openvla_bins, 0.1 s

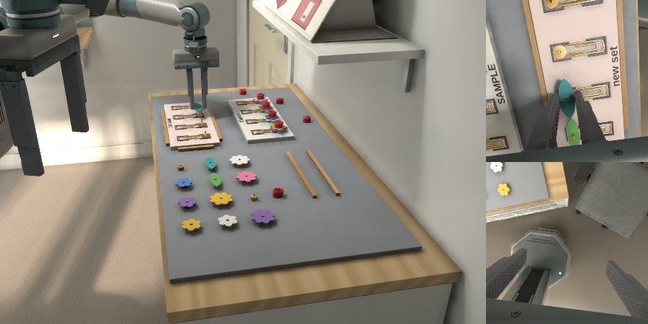R -260 -26 714, 0 89 46, -15 46 -88, 128. L -135 -173 1530, 0 89 45, -98 9 -16, 25. Base. Camera 616, -1 -89 -46

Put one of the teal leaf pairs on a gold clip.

128 128 128 128 128 128 255 128 128 128 128 128 128 40 128 128 128
